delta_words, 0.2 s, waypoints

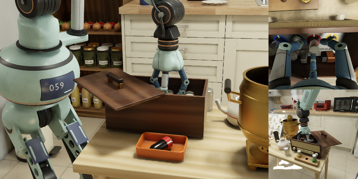R 90 403 1023, 0 100 0, 69 0 -72, 43, tips 0 -29 147, 26 15 147, -26 15 146. Base. Camera 1209, -1 35 94, 100 3 0

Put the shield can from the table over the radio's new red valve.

R up 3 open 1t500497500i502501500m498501500 B500500500
